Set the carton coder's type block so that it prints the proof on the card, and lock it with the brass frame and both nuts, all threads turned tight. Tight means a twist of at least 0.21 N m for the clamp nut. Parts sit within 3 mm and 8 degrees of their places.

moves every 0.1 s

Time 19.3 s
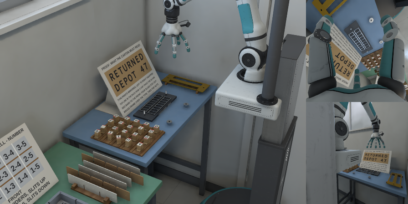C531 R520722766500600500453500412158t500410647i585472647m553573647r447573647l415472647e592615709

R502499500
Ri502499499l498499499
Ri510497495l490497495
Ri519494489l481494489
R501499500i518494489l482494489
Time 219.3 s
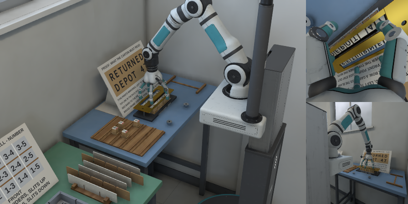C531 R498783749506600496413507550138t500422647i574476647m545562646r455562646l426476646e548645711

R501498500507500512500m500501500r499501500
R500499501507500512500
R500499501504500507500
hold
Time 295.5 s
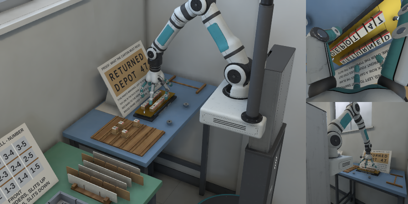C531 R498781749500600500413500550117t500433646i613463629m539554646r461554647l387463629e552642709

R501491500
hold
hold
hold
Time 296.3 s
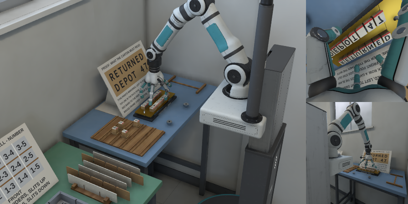C531 R498783749500600500413500549118t500433647i613463629m539554646r460554647l387463629e551643710

R501505500
R501511500
R501516500
R501518500
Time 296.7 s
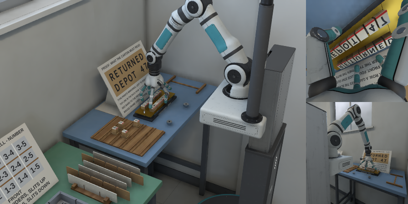C531 R498789749500600500413500549118t500433647i613463629m539554646r460554647l387463629e548645712

R501515500
R501512500
R501508500
R502505500
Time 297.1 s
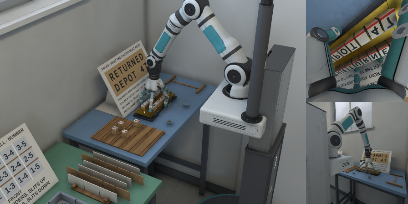C531 R498794749500600500413500549118t500433647i613463629m539554646r460554647l387463629e545648714

R503502499
R505500498
R506499498
R506499498
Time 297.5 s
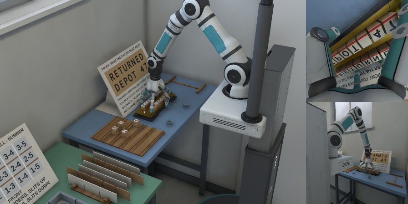C531 R499795748500600500413500549120t500433647i613463629m539556646r461556647l387463629e546648714

R506499499
hold
R500499500m500496501r500497500
R495499501m499495501r500496500
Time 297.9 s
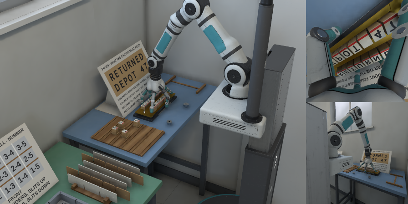C531 R499794748500600500413500549120t500433647i613463629m540556647r461556647l387463629e546648714

R492500503m499495501r500496500
R491500504r500498500
R493499503m500500499r500501500
R496499501m500501499r500501500
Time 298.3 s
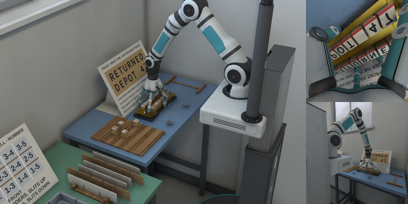C531 R496795749500600500413500549119t500430646i613463629m539553647r461554647l387463629e544650714

R499498501t500503500
R502497500t500504500
R505493499t500505500m500501500
R508488498
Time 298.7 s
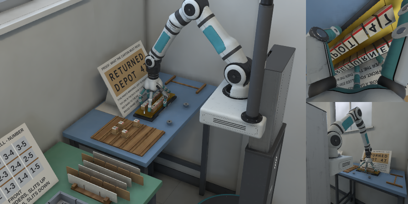C531 R496793749500600500413500549117t500433646i613463629m539554646r461554647l387463629e545649714

R507481498
R506476498t500500501
R503475499t500499500
R502478499
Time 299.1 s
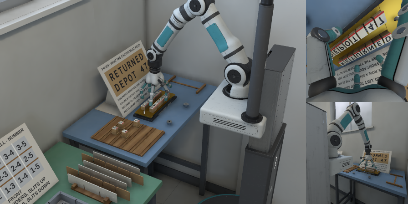C531 R498784749500600500413500549117t500434647i613463629m539554646r461554647l387463629e550643710

R502485499t500499500
R502492500
R501496501
hold
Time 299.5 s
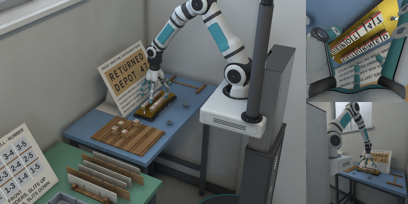C531 R498780749500600500413500549118t500433647i613463629m539554646r461554647l387463629e553641708

R501499500
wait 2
Rt500496501i497501504m502503501r498503501l504501504
Rt500489502i488504510m507509502r493509502l512504510
Rt500482501i479507515m511515501r489515501l521507515
Rt500483499i476508514m511515499r489515499l523508514
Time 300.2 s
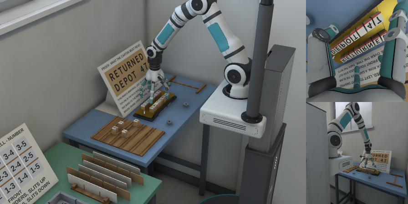C531 R498780748500600500413500549140t500422649i601467639m546563648r454563648l397467638e553641708

Rl517506509
Rt500493498i493503502l509503504
Rt500497499
Rt500499500
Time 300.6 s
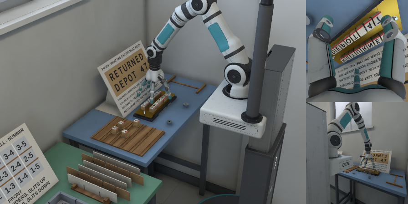C531 R498780748500600500413500549158t500409646i586472647m553572647r447572647l414472646e553641708

R501499499t500504500i498500500m499498500r501499500l502500500
R502499497t500507500i495501500m497496500r503496500l505501500
R503499495500499500500t500510500i492502500m495493500r505494500l508502500
R504499493500497500500t500510500i491503500m494492500r506492500l510503500
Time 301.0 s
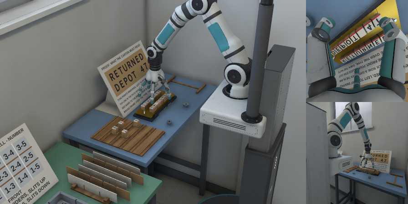C531 R499780747500600500413500549152t500417647i580474647m550568647r450568647l419474647e553640708

R505500491500495500500t500509500i490503500m494492500r506492500l510503500
R505500490500493500500t500507500i490503500m494492500r506491500l510504500
R505499490500492500500t500505500i490503500m493491500r506492500l510504500
R505499491500491500500t500505500i490504500m493491500r506492500l510504500
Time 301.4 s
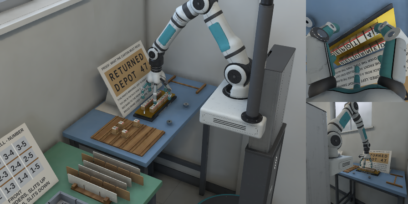C531 R500780744500600500409500541131t500426647i570477647m543559647r457559647l430477647e554639706

R505500490500490500500t500506500i490504500m493491500r506492500l511503500
R505500490500490500500t500507500i489504500m493491500r506491500l511503500
R506500490500489500500t500508500i489503500m493491500r506491500l511503500
R506500490500488501500t500508500i489503500m493491500r506491500l511504500
